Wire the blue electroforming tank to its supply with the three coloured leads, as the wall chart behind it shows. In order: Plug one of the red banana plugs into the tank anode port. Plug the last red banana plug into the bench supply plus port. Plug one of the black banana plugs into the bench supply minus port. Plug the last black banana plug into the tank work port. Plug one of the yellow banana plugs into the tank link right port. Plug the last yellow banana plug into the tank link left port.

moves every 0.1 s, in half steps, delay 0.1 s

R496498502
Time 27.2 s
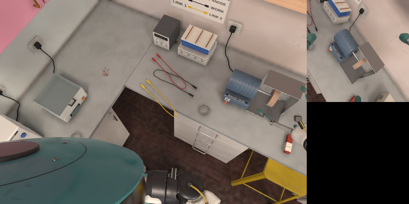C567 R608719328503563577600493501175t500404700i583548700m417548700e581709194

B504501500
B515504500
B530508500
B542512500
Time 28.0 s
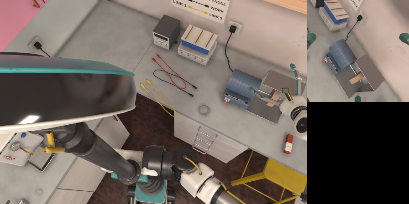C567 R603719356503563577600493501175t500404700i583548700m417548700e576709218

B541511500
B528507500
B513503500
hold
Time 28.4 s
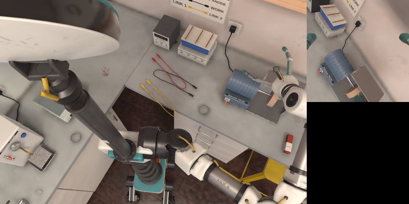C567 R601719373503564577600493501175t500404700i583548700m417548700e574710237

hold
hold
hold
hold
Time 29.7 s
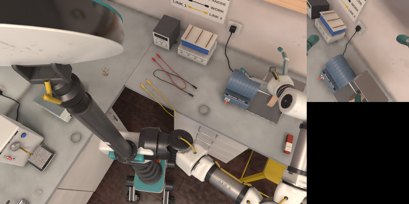C567 R596722377501559581600498500163t500412700i576544700m424544700e575712238

R421542584526502528500t500511500i491495500m509494500
R417546584524502530500t500511500i491494500m509494500
R417546584524502530500t500511500i491494500m509495500
R415546581522500532500t500511500i491494500m510495500
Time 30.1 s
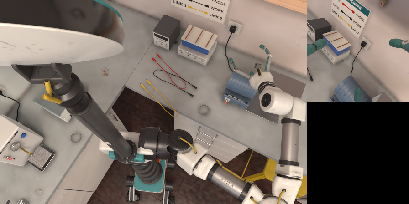C567 R583729392494546589599515499133t500428700i564537700m436536700e579716241

R413548579519498534500t500511500i490495500m510495500
R413550579517498534500t500511500i490495500m510494500
R413552577513498533500t500511500i490495500m510494500
R414554575509496533500t500511500i490494500m510494500
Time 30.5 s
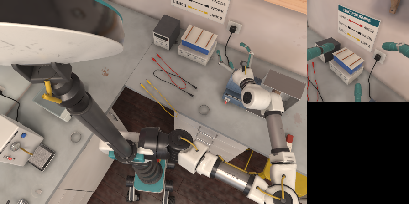C567 R567737407486532594594535502104t500443700i551529700m449529700e585718250

R414556575507496535500t500512500i490494500m510494500
R412558573505496535500t500512500i490494500m510494500
R412560573501496532500t500512500i490494500m510494500
R410560571497494532500t500512500i489494500m511494500
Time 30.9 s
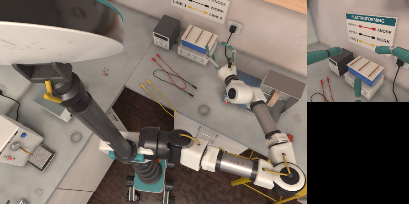C567 R552747420477523595584554507072t500459700i538522700m463522700e593717267

R410564571493494532500t500513500i489494500m511494500e535566609
R412566569491494531500t500513500i489494500m511494500e530604603
R414566565490494529500t500513500i489493500m511493500e519636592
R423564562488496527500t500506500i490494500m510494500
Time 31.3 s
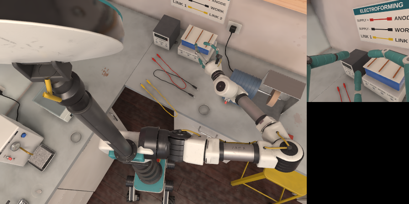C567 R536759433469521593571570508039t500476700i524514700m477514700e599725288

R425564558486496523500t500504500i495497500m505497500
R425566558484498521500t500504499i497498499m503498499
R421570558480496520500t500501500i498499500m501499500
R419574558476496520500
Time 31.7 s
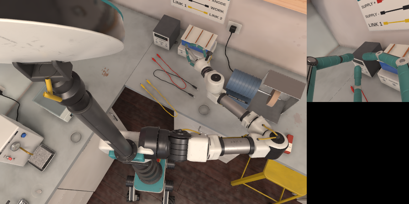C567 R523772443462524590558581503019t500485700i515508700m486508700e599751303

R421576558474498520500t500499500
R423580556472498520500
R425582554470498518500
R426582552469498516500
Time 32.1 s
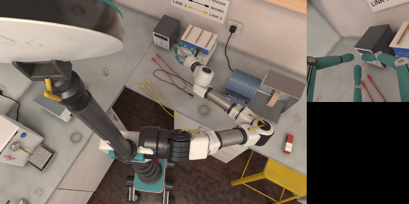C567 R508786454457532584547588491018t500485699i513508700m486507700e593764320

R428582550469500514500
R428584550467502511500
R430584550465502511500
R434588549467502509500
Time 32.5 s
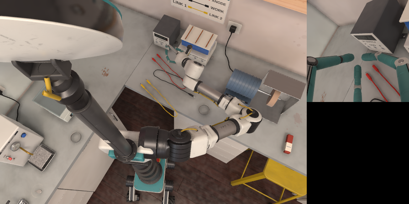C567 R495803463452543577539589474018t500485699i513508700m486507700e586770336

R444594546471502508500
R461598537478504504500
R479594530486502501500
R492580521492502499500
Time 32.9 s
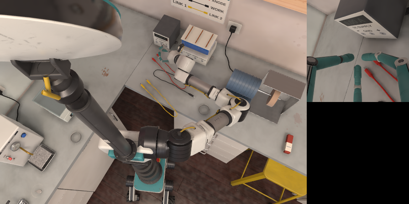C567 R485821472450554568534584458018t500485699i513508700m486507700e576773350

R501562514
R502538506
R500518500
hold
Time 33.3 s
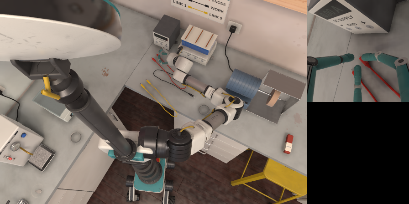C567 R485834475451556566533583454018t500485699i513508700m486507700e572777353

R498498498
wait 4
R494494496
Re500506496
hold
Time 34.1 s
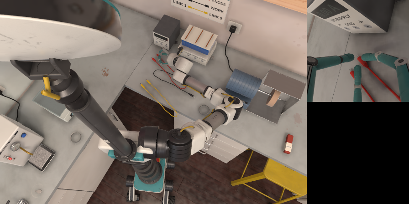C567 R485835475451556567533583455018t500485699i513508700m486507700e571778353

hold
hold
R488512505502496500500
R479526510502494500500
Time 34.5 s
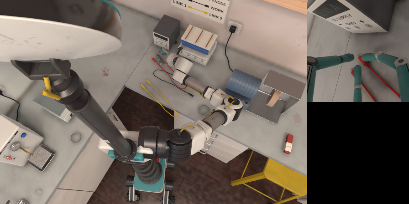C567 R484834475451556567533583455018t500485699i513508700m486507700e571779352

R479532510
R483530507
R492526501500498500500
R494518500
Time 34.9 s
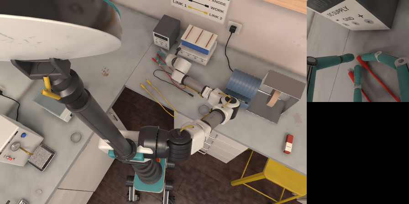C567 R481839477449556566534583456018t500485699i513508700m486507700e568781354

R496508502
Ri501501500
Rm500502500
hold
